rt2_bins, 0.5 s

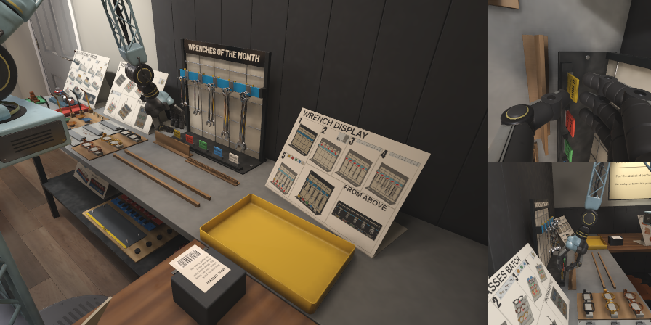R 696 76 934, 43 -6 -90, 89 -12 43, 13, tips 0 -11 175, 30 27 179, 0 25 180, -30 27 179. Camera -171 -827 1437, 75 46 -48, 53 -84 3

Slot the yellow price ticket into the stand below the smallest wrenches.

0 61 136 176 128 128 128 231 128 129 127 128 128 128 128 130 127 128 128 128
